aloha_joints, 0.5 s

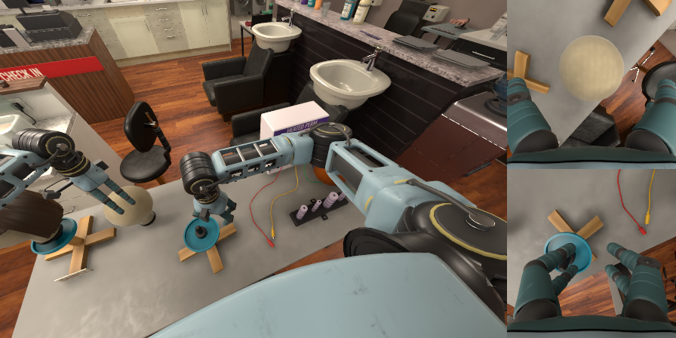R joints 70 21 -86 113 -109 95 32, 346 -1 209, 0 0 -100, -52 -86 0, 42, tips 19 -29 131, 19 29 131, -19 29 131, -19 -29 131. L joints 74 49 -78 82 -100 89 64, 540 292 222, 0 0 -100, 84 54 0, 112, tips 18 90 116, 19 -91 117, -19 -90 117, -19 90 118. Torso joints 817. Base. Camera 123 -27 709, 55 -23 -80, -38 -92 0
[1.293, 0.862, -1.357, 1.429, -1.752, 1.545, 1.124, 1.00, 0.018, 0.090, 0.116, 0.019, -0.091, 0.117, -0.019, -0.090, 0.117, -0.019, 0.090, 0.118, 1.216, 0.359, -1.494, 1.971, -1.899, 1.652, 0.560, 0.38, 0.019, -0.029, 0.131, 0.019, 0.029, 0.131, -0.019, 0.029, 0.131, -0.019, -0.029, 0.131, 0.817, 0.000, 0.000, 0.000]

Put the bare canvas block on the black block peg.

[1.178, 0.813, -1.400, 1.339, -1.810, 1.396, 1.098, 1.00, 0.018, 0.090, 0.116, 0.019, -0.090, 0.117, -0.019, -0.090, 0.116, -0.019, 0.090, 0.116, 1.216, 0.359, -1.494, 1.972, -1.899, 1.652, 0.560, 0.38, 0.019, -0.029, 0.131, 0.019, 0.029, 0.131, -0.019, 0.029, 0.131, -0.019, -0.029, 0.131, 0.817, 0.000, 0.000, 0.000]
